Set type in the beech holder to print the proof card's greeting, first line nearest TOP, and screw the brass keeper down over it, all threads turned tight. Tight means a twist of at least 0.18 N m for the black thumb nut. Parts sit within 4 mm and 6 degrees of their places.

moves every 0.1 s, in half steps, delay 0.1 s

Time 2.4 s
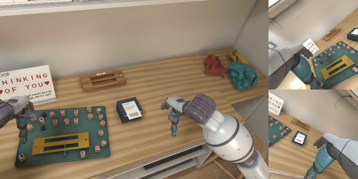C547 R568696392500600500481500598119t521486652i530630654m506630655e660705324 L424685368500600500518500402119t522514652i530370654m506370654e366689266

hold
B501499500
B503496501
B505493503
B508489504
B512485505
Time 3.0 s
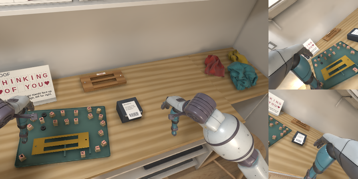C547 R568695393500600500481500598119t521486652i530630654m506630655e660705326 L424685369500600500518500402119t522514652i530370654m506370654e367689266

B515481506
B517478507
B519475508
B521473509
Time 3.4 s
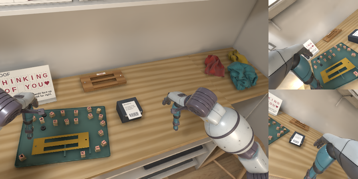C547 R571696401500600500479500598119t521486652i530630654m506630655e664705335 L427685374500600500520500402119t522514652i530370654m506370654e372689271

B523470511
B526467511
B528465512
B529464512
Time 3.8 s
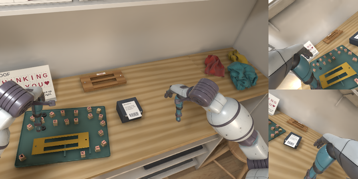C547 R576695413500600500476500597119t521486652i530630654m506630655e671705350 L433685382500600500523500403119t522514652i530370654m506370654e380689277

B529462513
B530461513
B531460514
B532459514
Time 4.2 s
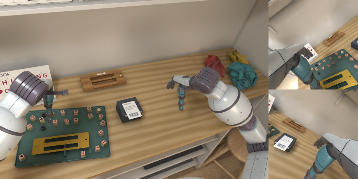C547 R581696430500600500473500596119t521486652i530630654m506630655e678705370 L439685394500600500526500403119t522514652i530370654m506370654e390689287

B532459514
B532460513
B531461513
B530461513
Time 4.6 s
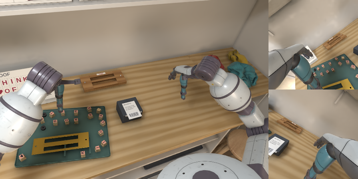C547 R586696448500600500469500595119t521486652i530630654m506630655e685705392 L446685406500600500530500405119t522514652i530370654m506370654e401689297

B529462513
B528464512
B526467511
B525469511
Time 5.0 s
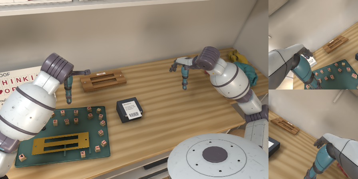C547 R590696465500600500465500594119t521486652i530630654m506630655e691705413 L451685418500600500533500406119t522514652i530370654m506370654e411689307

B523471510
B521473509
B518477508
B515480507
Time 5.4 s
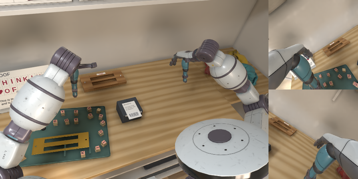C547 R592696478500600500463500593119t521486652i530630654m506630655e695705429 L455685427500600500536500407119t522514652i530370654m506370654e418689316

B512484505
B510487504
B507491503
B504494502
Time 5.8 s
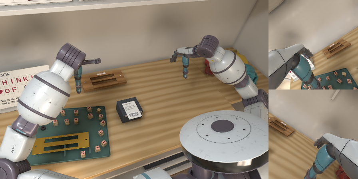C547 R594696486500600500461500592119t521486652i530630654m506630655e698705438 L458685433500600500538500407119t522514652i530370654m506370654e422689321

hold
hold
hold
hold
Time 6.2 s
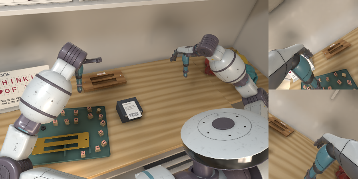C547 R594696487500600500461500592119t521486652i530630654m506630655e698705440 L458685434500600500538500408119t522514652i530370654m506370654e423689321

hold
hold
hold
hold
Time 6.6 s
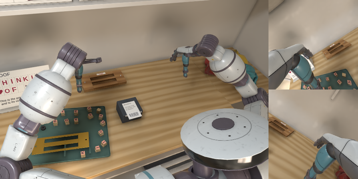C547 R594696487500600500461500592119t521486652i530630654m506630655e698705440 L458685434500600500538500408119t522514652i530370654m506370654e423689321

hold
Li498500500m500512500
Li495500500m500542491
Li493500499m501567464
Li494500499m502559446
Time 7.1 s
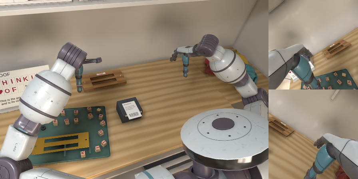C547 R594696487500600500461500592119t521486652i530630654m506630655e698705440 L458685434500600500538500408108t522514652i526371653m506400650e423689321

Lm501531455
Lm501508474
Lm501502489
hold
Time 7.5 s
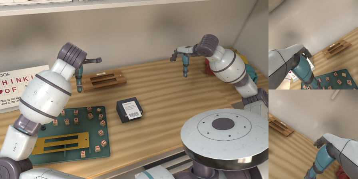C547 R594696487500600500461500592119t521486652i530630654m506630655e698705440 L458685434500600500538500408086t522514652i522371653m508445597e423689321

hold
hold
L498500501500496500500t500499500i500505501
L496500500500492500500t500496501i500511502
L488500499500478500500t500493502i500513502
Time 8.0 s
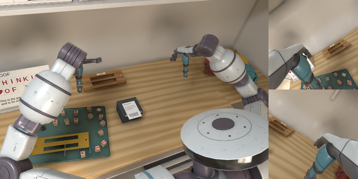C547 R594696487500600500461500592119t521486652i530630654m506630655e698705440 L458685434500600500539500408084t522514652i522372653m508446593e423689322

L479500497500460500500t500491501i500513501
L470502497500440500500t500489500i500511500e504478518
L462506496500424500500t500489500i500511500e504448512
L456520497499414503500t499490500i499511500e504430507
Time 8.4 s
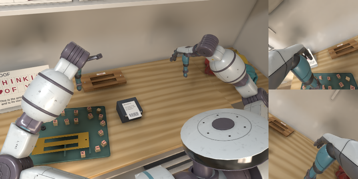C547 R594696487500600500461500592119t521486652i530630654m506630655e698705440 L454685433501600500562499421065t522503654i522389655m508446593e423688324

L454536496499412503500t499490500i499511500e507424510
L455556495499416503500t500489500i500511500e508438512
Re504496498 L458570496499420503500t500490500i501511500e510444515
Re500498500 L459584498498422501500t500490500i501511500e514436520
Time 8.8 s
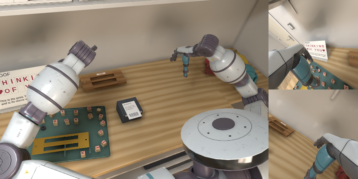C547 R594696487500600500461500592119t521486652i530630654m506630655e698705440 L445692432501600500596499471046t521490653i521402655m508446593e425674325

L456594497498418501500t500490500i501511500e519430524
L454596496499414503500t500490500i500505500e523440538
L453602494499412503500t500490500i500504500e524462548
L451602495498412501500t500489500i500502500e522484554
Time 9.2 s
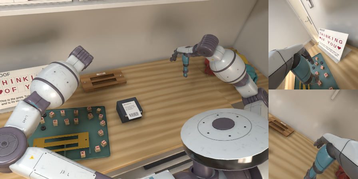C547 R594696487500600500461500592119t521486652i530630654m506630655e698705440 L436711432501600500596499528027t521478654i522415655m508446593e428662330

L454602496498414501500t501498499i501506499e519506557
L461594497498424501500t501488497i502515496m500500497e519508551
L468578498501440502500t500498500i500499500m500499500e517504543
L477552498501458502500t500496500i500501500e513496527
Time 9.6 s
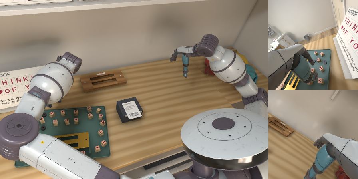C547 R594696487500600500461500592119t521486652i530630654m506630655e698705440 L427732431501600499563500578015t522469653i524422654m508446592e432661341

L488528499500478500500t501489498i501507498m500500498e509496518
L495510498500490500500t499501501i499496501m500500501e505492506
L500504500t499504501m500500501
hold
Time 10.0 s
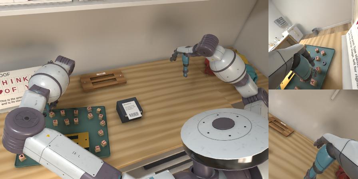C547 R594696487500600500461500592119t521486652i530630654m506630655e698705440 L423740430500600500545500589004t522460652i524426653m508446591e434660346

hold
Li500499500
hold
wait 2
L496512496500502500500
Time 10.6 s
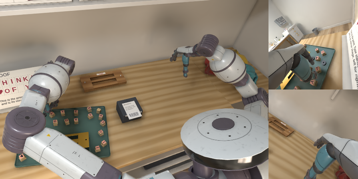C547 R594696487500600500461500592119t521486652i530630654m506630655e698705440 L423740430500600500545500589016t521467653i523417655m508445593e434660346

L492522493
L491530491500502500500
L495530494500502500500
L498526496
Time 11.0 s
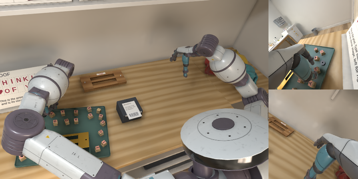C547 R594696487500600500461500592119t521486652i530630654m506630655e698705440 L422744429500600500546500589016t521467653i523417655m508445593e433662345

L500518500
L500512500
L500510500t500498500i500501500
L497508499t500494500i500505500
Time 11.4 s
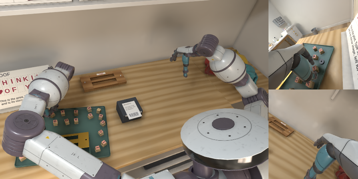C547 R594696487500600500461500592119t521486652i530630654m506630655e698705440 L422748429500600500546500589016t521467653i523417655m508445593e433664345

L498506501i501508500
Lt500495500i500505500
Lt500496500i500505500
Lt500496500i500504500
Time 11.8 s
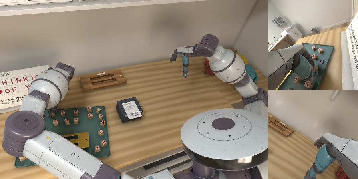C547 R594696487500600500461500592119t521486652i530630654m506630655e698705440 L422749429500600500546500589007t521461653i523423655m508445593e433665345

Lt500498499i500503499
Lt501492497i501508497m500500497
Lt501486495i502514495m500501496
Lt502484495i503515495
Lm500500496
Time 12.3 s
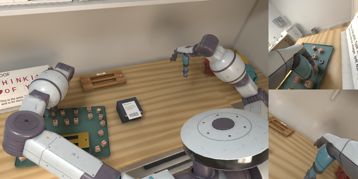C547 R594696487500600500461500592119t521486652i530630654m506630655e698705440 L422749429500600500546500589004t521460653i524425654m509445591e433665345

Lm500500496
L502490499t502486496i502515495m500500496
L502478499m500500496e503482496
L504452504500504500500
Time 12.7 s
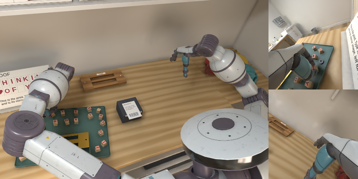C547 R594696487500600500461500592119t521486652i530630654m506630655e698705440 L422748429500600500546500589003t521459652i525425655m509446586e433665345

L512434512499510498500m500500496
L528438531499522498500
L548460552497538499500m500500497
L568480578497554499500m500499498e533472548
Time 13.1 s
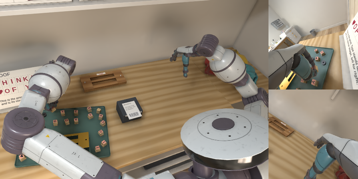C547 R594696487500600500461500592119t521486652i530630654m506630655e698705440 L425737432501600500553500585003t521459652i524425655m509446581e434659345

L583494595497566499500e540478563
L592500604499574498500e543480564
L595502607499576498500e541490560
L593500608501576497500e540490554
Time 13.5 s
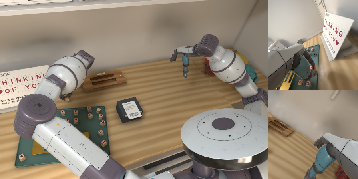C547 R594696487500600500461500592119t521486652i530630654m506630655e698705440 L441735450501600497584501554004t521459652i524425655m509445579e442655357

L593502608501576497500e538496550
L593502608503578496500e536496545
L595500607502578495500e535500543
L594500605502576495500e533504539
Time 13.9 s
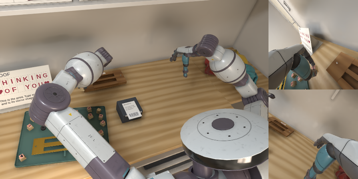C547 R594696487500600500461500592119t521486652i530630654m506630655e698705440 L460735472501600494600499502004t521459652i524425655m509445579e451653369

L595500607504576494500e532514542
L593502608504576494500e533514539
L593504606503576492500e535522543
L586500602503574492500e532532542
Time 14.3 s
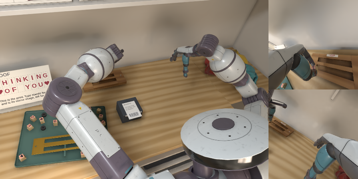C547 R594696487500600500461500592119t521486652i530630654m506630655e698705440 L479735494501600492586495450004t521459652i524425655m509445579e459655379

L580500594503568492500e532532538
L561502574504552494500
L544504552504536496500
L523506529504520496500
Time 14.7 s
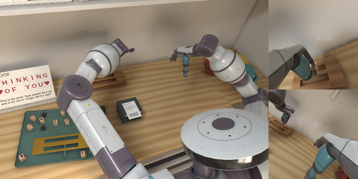C547 R594696487500600500461500592119t521486652i530630654m506630655e698705440 L496735513502600490554491416004t521459652i524425655m509445579e467661388

L508512512
L499510503504502498500
Lt503486496m500499499
hold
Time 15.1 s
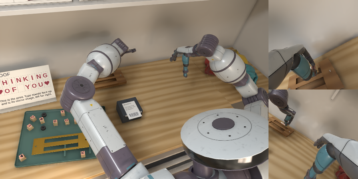C547 R594696487500600500461500592119t521486652i530630654m506630655e698705440 L499737517502600492545492411004t521459652i524425655m509445579e468664390

hold
hold
hold
L500516500499500498500
L500532500
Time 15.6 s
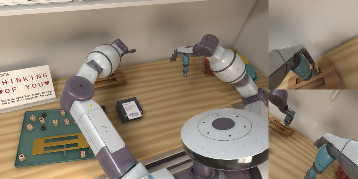C547 R594696487500600500461500592119t521486652i530630654m506630655e698705440 L499737517503600492545492411004t522459652i524426655m509444579e468664390

L500536500
L501526502e501508502
L500516500e504498504
L500512500e502504504
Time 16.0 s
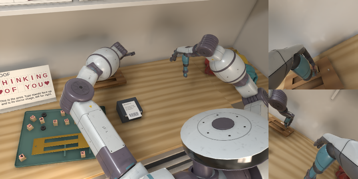C547 R594696487500600500461500592119t521486652i530630654m506630655e698705440 L499743517503600492545491411004t522459652i524426655m509444579e468667390

L499504503e500504500
L499506503
L498498505
L499504503
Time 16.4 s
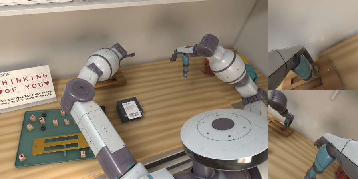C547 R594695487500600500461500592119t521486652i530630654m506630655e698705440 L499745517503600492545492411004t522459652i524425655m509444579e468667391

L499504503
L500508500501500502500
L503510496509500505500
L505510493517500507500
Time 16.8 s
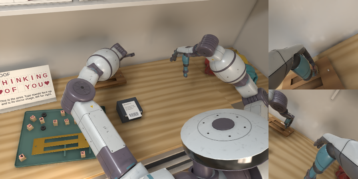C547 R594696487500600500461500592119t521486652i530630654m506630655e698705440 L499745518503600492545492411004t522459653i524426654m509444578e468668391

L505508493516500505500
L506504495513500503500
hold
hold
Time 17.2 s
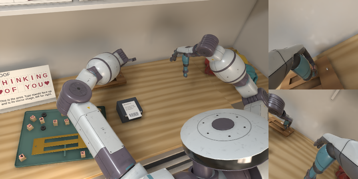C547 R594696487500600500461500592119t521486652i530630654m506630655e698705440 L500747517499600502545502411004t522459653i524426654m509444578e465667388

hold
hold
hold
L501500502t501493498i501507498
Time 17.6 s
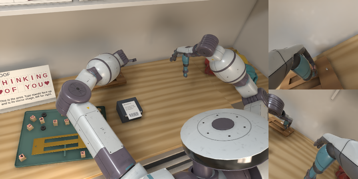C547 R594696487500600500461500592119t521486652i530630654m506630655e698705440 L500747517499600503545503411004t522459653i524426654m509444578e465667388

Lt500501500i500501500
L499500503i500499500
hold
Lt501500500i500499500
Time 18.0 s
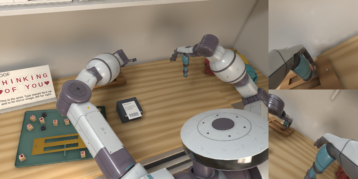C547 R594696487500600500461500592119t521486652i530630654m506630655e698705440 L500747517499600503545503411007t522461653i524424655m509444578e465667388

L500498500501500502500t500501500i500499500
L500490500t500502500i499498500
L502478499t500502500i500498500e504480500
L499458494500504500500i500498500m500501502
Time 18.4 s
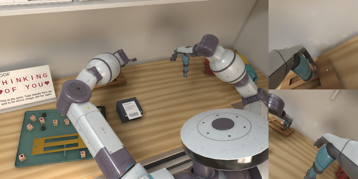C547 R594696487500600500461500592119t521486652i530630654m506630655e698705440 L500746517498600503545504411009t522463653i524422655m509444578e465667388

L496442482500508500500i500498500m500499505
L485450456497518499500t500501500m500500507
L478466433497528499500t500502500i499498500m500501505
L466486405497540499500t500504501i499497500m500503506e414490407
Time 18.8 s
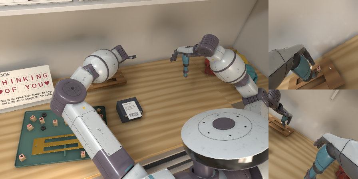C547 R594696487499600500461500592119t521486652i530630654m506630655e698705440 L498736511498600503537503407011t522464653i524420655m509444584e461661383

L462496387497550499500i499497500m500502505e408494391
L457500376497554499500t500502500m500500506
L458502374496556500500m500500503
L458500374495556498500m500499503e424526377
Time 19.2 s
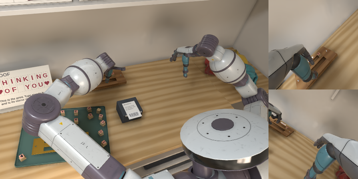C547 R594696487499600500461500592119t521486652i530630654m506630655e698705440 L491735488498600503503503400015t522467653i523417655m509446591e443661362

L459502373495556498500e433526375
L458502374496556497500e442536379
L457506372495556498500e452544385
L456502375494556496500e461542390
